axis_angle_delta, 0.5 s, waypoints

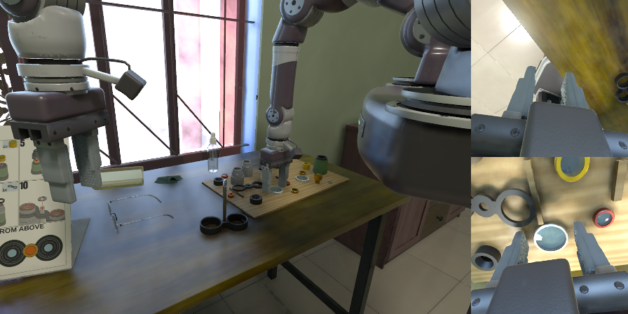R 376 -254 26, -1 0 -100, -41 -91 0, 61. L 465 292 226, 0 0 -100, 25 -97 0, 36. Base. Camera 133 481 382, 44 -84 -33, -88 -47 3

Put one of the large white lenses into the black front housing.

right position: 0.0 0.0 0.3; rotation: 0.43 -0.88 0.21 0.4; gripper: 3.4
left position: 0.0 0.0 0.0; rotation: -0.05 0.54 -0.84 0.1
base: 0.0 0.0 0.0
